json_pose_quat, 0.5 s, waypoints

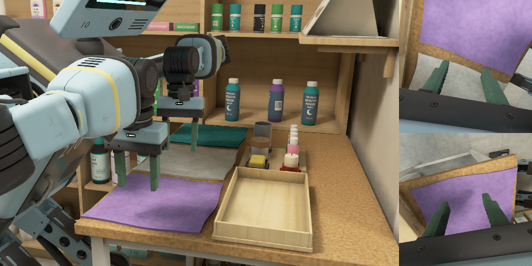R 351 -210 89, -1 8 -100, -100 1 1, 57. L 374 21 95, 2 -11 -99, -99 -11 -1, 56. Base. Camera 620 -892 397, -20 94 -27, 98 22 2
{"right": {"position": [0.351, -0.210, 0.089], "rotation": [0.023, -0.702, 0.711, 0.032], "gripper": 0.057}, "left": {"position": [0.374, 0.021, 0.095], "rotation": [0.036, 0.744, -0.666, 0.044], "gripper": 0.056}, "base": [0.000, 0.000, 0.000]}

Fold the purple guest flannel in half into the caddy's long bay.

{"right": {"position": [0.352, -0.208, 0.050]}, "left": {"position": [0.360, 0.002, 0.056], "rotation": [0.031, 0.704, -0.709, 0.031]}}
